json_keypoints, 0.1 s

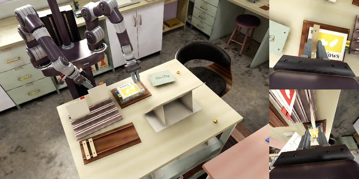R 398 32 203, 2 45 -89, -100 -6 -5, 28. L 387 340 87, 48 3 -87, 7 -100 0, 19. Base. Camera 1259 -17 1011, -64 25 -73, 41 91 -6
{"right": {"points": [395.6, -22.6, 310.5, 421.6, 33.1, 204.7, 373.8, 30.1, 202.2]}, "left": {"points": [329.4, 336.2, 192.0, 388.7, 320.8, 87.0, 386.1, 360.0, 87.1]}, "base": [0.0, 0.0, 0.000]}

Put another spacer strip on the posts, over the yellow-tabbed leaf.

{"right": {"points": [395.7, -23.8, 304.6, 421.9, 31.9, 198.8, 374.0, 29.0, 196.3]}, "left": {"points": [328.5, 339.9, 191.9, 387.2, 334.0, 86.9, 385.8, 354.3, 87.0]}, "base": [0.0, 0.1, 0.000]}
